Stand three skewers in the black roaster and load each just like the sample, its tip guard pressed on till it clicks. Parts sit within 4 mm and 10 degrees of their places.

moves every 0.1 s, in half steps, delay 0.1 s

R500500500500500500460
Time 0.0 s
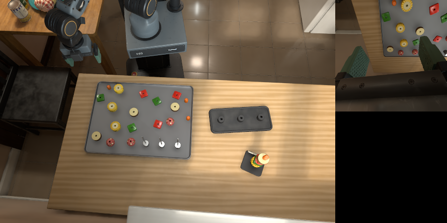C569 R413686368500600500599500512094e457616439

R501504490500488504460
R504512472501472512460
R506518453500454520500
R511520441498442526460
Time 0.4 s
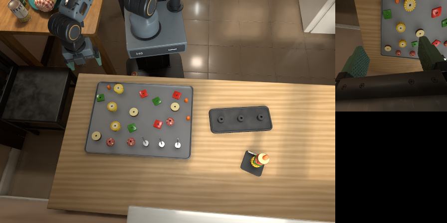C569 R414688364493600500596506526087e457616437

R519520434500436528467
R525518432500434528500
R531516429500434528500
R537514429500434526500
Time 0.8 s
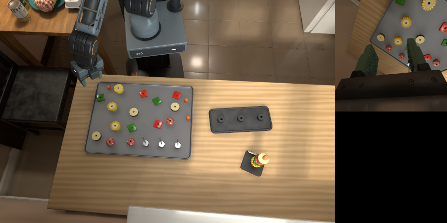C569 R418693349474596492569524568051e457617431

R545514428500432526500
R553514430500432526500
R561512433498432524500
R567510435498434524500
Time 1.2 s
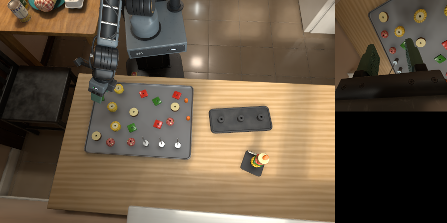C569 R429696333464590476520532592050e459619424

R573512436500434526500
R581512438500432526500
R590512443500432524500
R596512450498432524500
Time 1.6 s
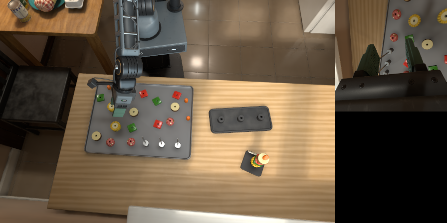C569 R446698319464583457466530589050e463621419

R601514456498434524500
R605514462498436524500
R608514468496436524500
R610514475496436522500
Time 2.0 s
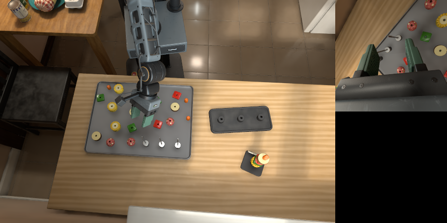C569 R469701310474576441422520560050e468623414

R611516485498438522500
R612518491498440522500
R598514496495448518500
R576510500497460514500
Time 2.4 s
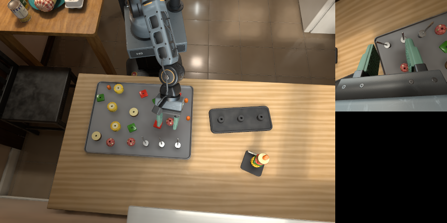C569 R494705307491572431402505517050e474625411

R544506503499474508500
R516502501
hold
R500500500
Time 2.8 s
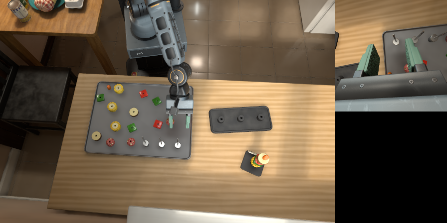C569 R502706307498571429400500502050e477626410

R500500500500500500470
R499514490
R496532474
R495546462
R495550456
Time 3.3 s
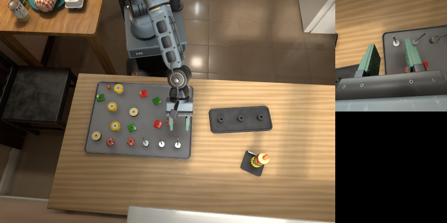C569 R502710305499571430400500502043e478628407

R495548458
R495544464
R498530476
hold
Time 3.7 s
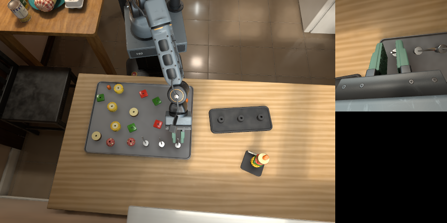C569 R501721296498571430400500502020e480636397

hold
R500498500498500500480
R500500500
hold
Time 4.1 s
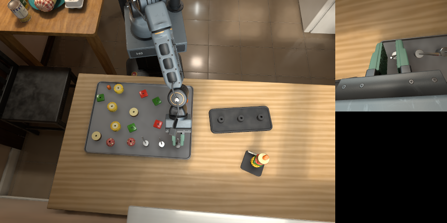C569 R501722294498571429400500502020e480637396

hold
hold
hold
hold
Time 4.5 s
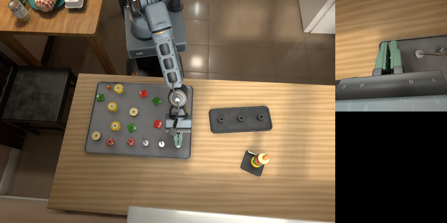C569 R501722295498570429400500502004e480637396

hold
R500474500
R502448502
R511438507
R525444514
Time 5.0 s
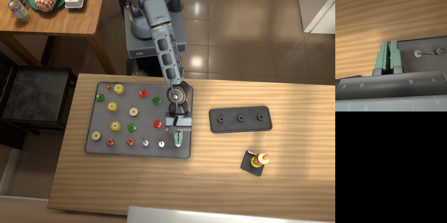C569 R501715295498570429400500502004e479635398

R560464529502498500500
R592486547502496500500
R609498556500496500500
R611500558
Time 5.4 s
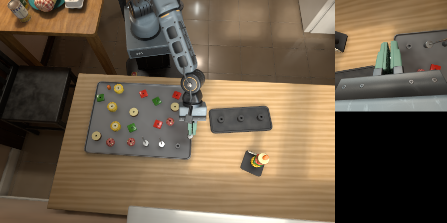C569 R517708303500571430400500500004e483632404

R611500558500496498500
R613500557500494498500
R613502557500494500500
R613502557
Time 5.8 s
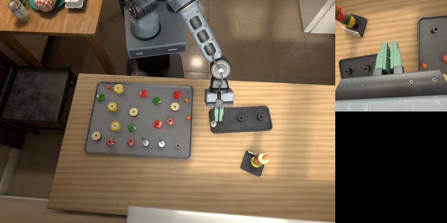C569 R542708316502571429400500497004e492632409

R613502557500496500500
R613504557
R613504557500496500500
R611506558
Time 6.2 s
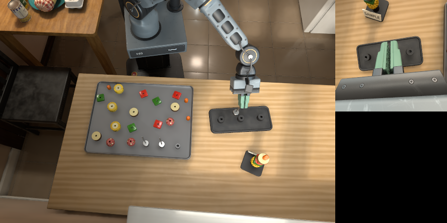C569 R567709328503571429400500495004e504637413

R609506556
R602508552500498498500
R582506544
R554504530
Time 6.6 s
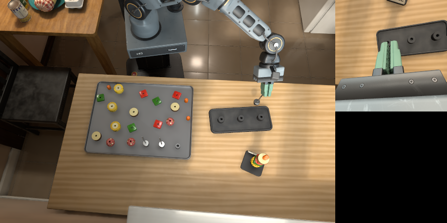C569 R590711340505571429400500493004e517647416

R527500514
R508500503
hold
hold
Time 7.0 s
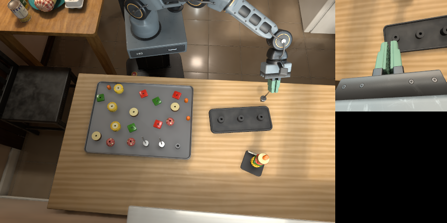C569 R596711343505571429400500493004e521652417

R500500472
R502502444500502500500
R501506430500504500500
R501506434
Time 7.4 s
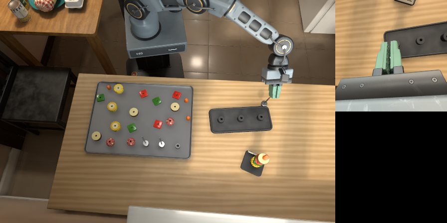C569 R596712335504571430400500494004e522656414

R500512454
R502518476
R501514490
hold
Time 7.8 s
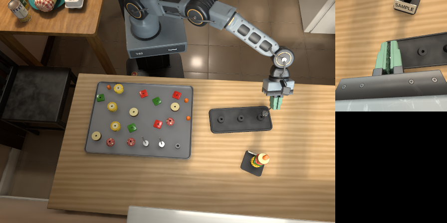C569 R596715327504571429400500495004e524665408

hold
hold
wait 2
R500504500
R500508500
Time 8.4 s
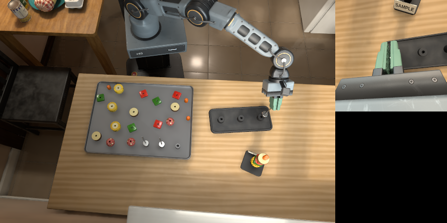C569 R596715326504570429400500495004e524666408

R500510500
R500510502
R498510500
R500510500
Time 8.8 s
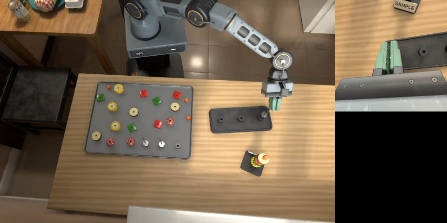C569 R596717326503570429400500495004e524666408

R502510500
R502510500
R500510500
R500510500
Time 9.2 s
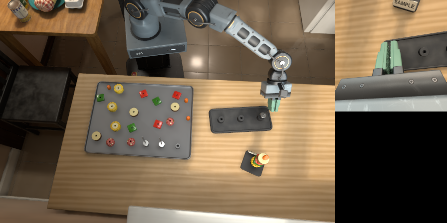C569 R596720326503571429400499495004e525667408

R500510500
R502510500
R502510500
R502510500
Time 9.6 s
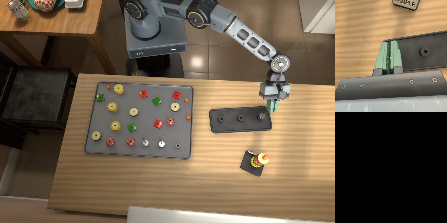C569 R596722326503571429400499495004e525668408

R500500500500500500500
hold
hold
hold
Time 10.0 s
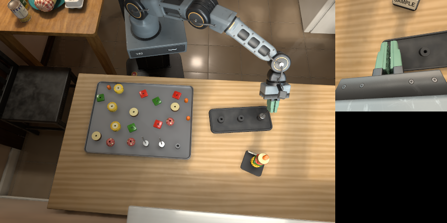C569 R596722327503570429400499495004e525668408

hold
hold
R500500500500500498526
hold
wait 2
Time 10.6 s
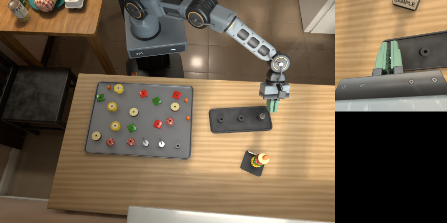C569 R596722327504570429400500495009e525668408

hold
hold
hold
hold
R500472500500500500510
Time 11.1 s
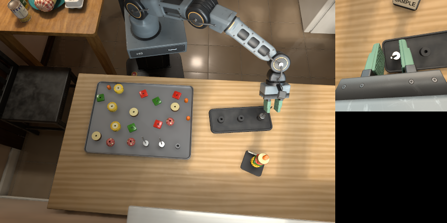C569 R596722327504570429400500495030e525668408

R498442500
R488416499
R471408494
R437436487502502500500
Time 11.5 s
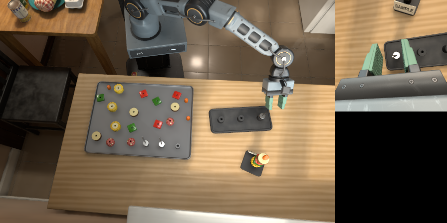C569 R595711326504570429400500495040e523663408

R400476480
R384498477500502500500
R382504479500502500500
R382506479500504500500
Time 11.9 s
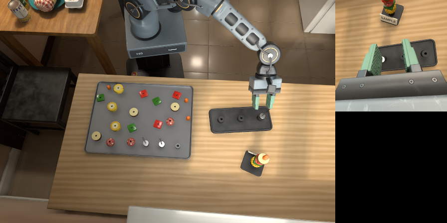C569 R576703322503570429400500496040e511645410

R382508477
R382508477500506502500
R382508477500508502500
R384508477500508500500
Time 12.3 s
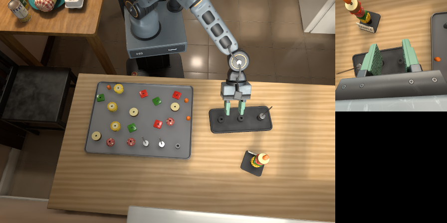C569 R550704318501570429400500498040e497634411

R382506479502506500500
R382506479502508502500
R382506477500508500500
R384508477500508500500
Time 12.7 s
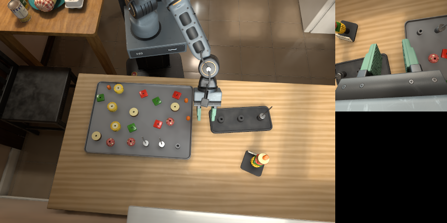C569 R524706313497571430400500504040e486628411

R384508479500510502500
R388506479500510502500
R394506480500508500500
R415504485500506500500
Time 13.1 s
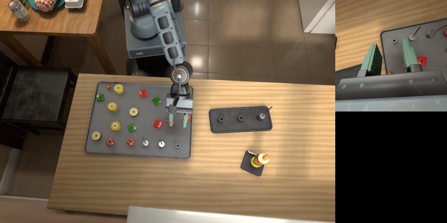C569 R498707308493571430401500510040e477626411

R443502488500506500500
R471500494
hold
hold
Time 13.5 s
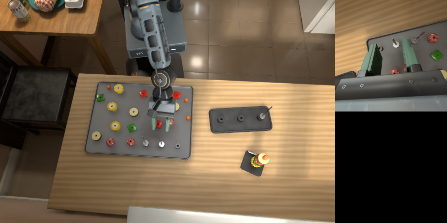C569 R484708306490571430401500514040e472626410

R502500500
hold
hold
R499518488500500500480
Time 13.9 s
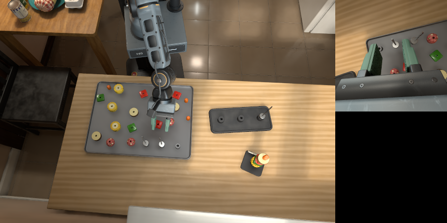C569 R484708306490571430401500514040e472626410

R496536474
R495548466
R495548466
R496542470498500500500
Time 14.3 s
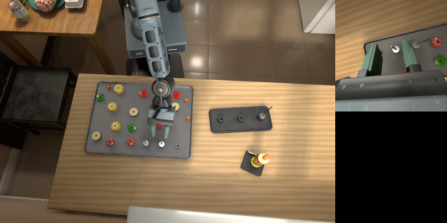C569 R484716300490571430401500514034e473630404

R496534476
R499520486
hold
hold
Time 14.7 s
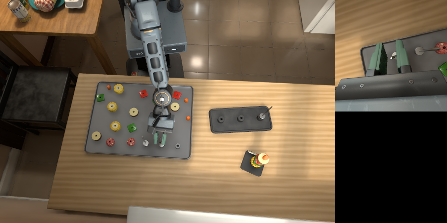C569 R483723296490571430401500514020e474635397

R500498500500500500480
R500500500
hold
hold
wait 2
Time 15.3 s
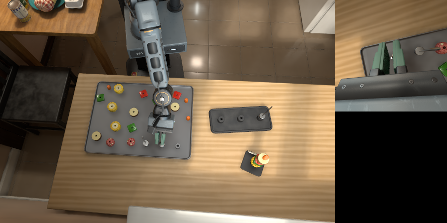C569 R483722296490571430401500514007e474635397

hold
hold
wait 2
R500476500
R502450502
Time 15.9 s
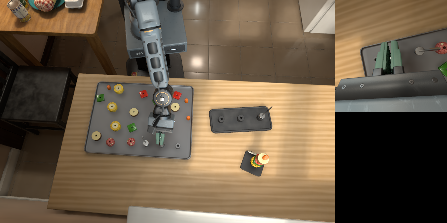C569 R483722296490571430401500514004e474635397

R508438505
R521442512500498500500
R552462528
R584484544500496500500
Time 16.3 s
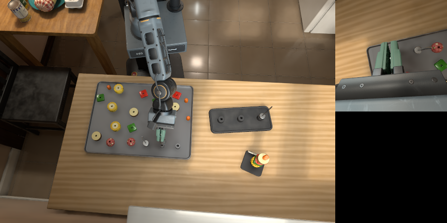C569 R485711297490571430401500514004e473630403

R602496552500494500500
R607500556500494500500
R609500558500492500500
R609502558500492500500
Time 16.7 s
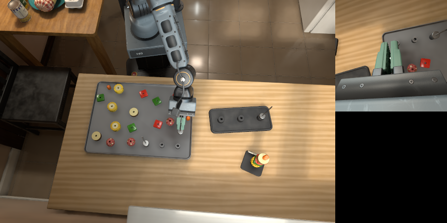C569 R506708308493570429401500510004e480628409

R607502556502492500500
R607502556502492500500
R609504558500492500500
R609504558500492500500
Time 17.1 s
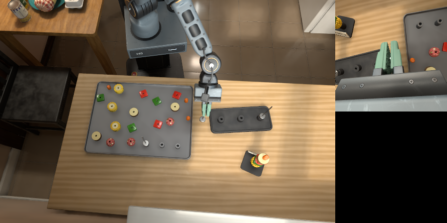C569 R531709321497571429400500504004e489628414

R609504556500492498500
R607506556500494498500
R604506554500494500500
R598508551500494500500
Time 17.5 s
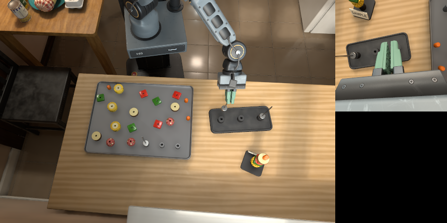C569 R555710333501571429400500499004e499631417

R575506540
R550504528500496500500
R525500514
hold
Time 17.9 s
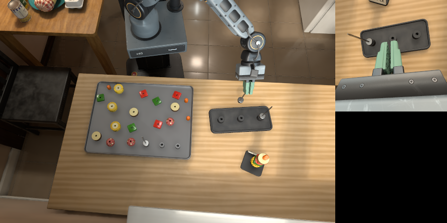C569 R572711342503571429400500496004e507636419

R500500500
hold
R500500494
R500500470
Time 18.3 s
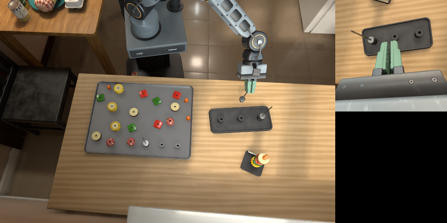C569 R573711343503571429400500495004e508636419

R500502446
R501504432
R501506432
R500512452
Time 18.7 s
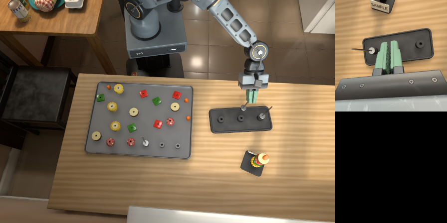C569 R573712331503571429400500495004e509641414

R500518474
R501512492
R500504498
hold
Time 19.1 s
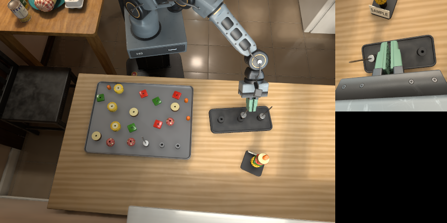C569 R573715326503571429400500495004e511645410

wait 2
R500500502
R500504500
R500508500
R500510500
R500510500
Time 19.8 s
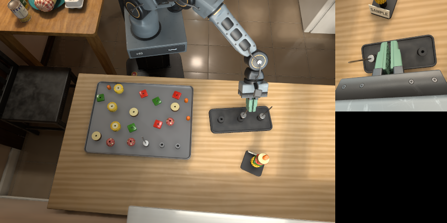C569 R573716326503570429400500495004e511645410

R500510500
R500510500
R500510502
R500510500
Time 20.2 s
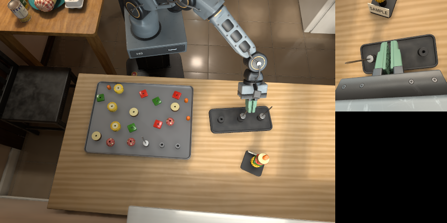C569 R573718326503570429400500495004e512646409

R500510500
R498510500
R498510500
R500510500
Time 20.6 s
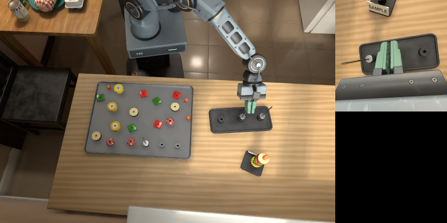C569 R573721326503570429400500495004e512647409

R500510500
R500510502
R500512500
R500500500
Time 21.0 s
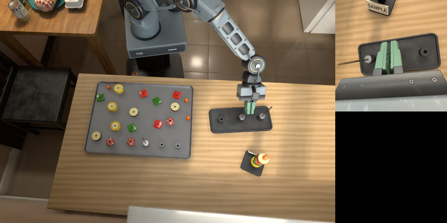C569 R573722326503570429400500495004e513648408

hold
hold
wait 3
R498500500500500500526
hold
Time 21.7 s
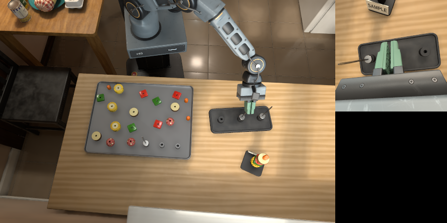C569 R573722326503570429400500495004e513648408

hold
R500500500
hold
hold
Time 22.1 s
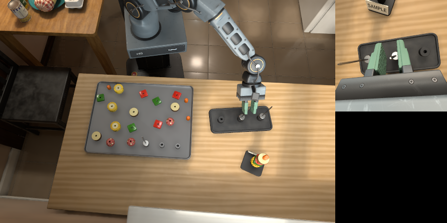C569 R573722326503570429400500495027e512648408

hold
hold
R500472500500500500510
R496440500
R484412499
